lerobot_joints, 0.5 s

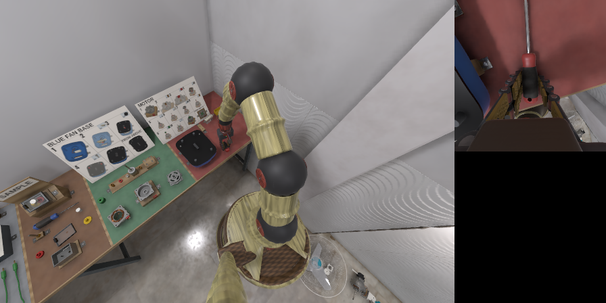R joints 0 25 31 96 0 27 -3, 565 3 822, 0 0 -100, 6 -100 0, 32. Torso joints 230. Camera 41 170 1705, 47 -16 -87, -32 -95 0
{"j1.pos": -0.3, "j2.pos": 25.4, "j3.pos": 31.2, "j4.pos": 96.4, "j5.pos": -0.2, "j6.pos": 26.6, "j7.pos": -3.2, "grip.pos": 24, "t1.pos": 230.2}

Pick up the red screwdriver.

{"j1.pos": -0.3, "j2.pos": 24.3, "j3.pos": 30.7, "j4.pos": 96.9, "j5.pos": -0.2, "j6.pos": 27.7, "j7.pos": -3.2, "grip.pos": 1, "t1.pos": 230.2}
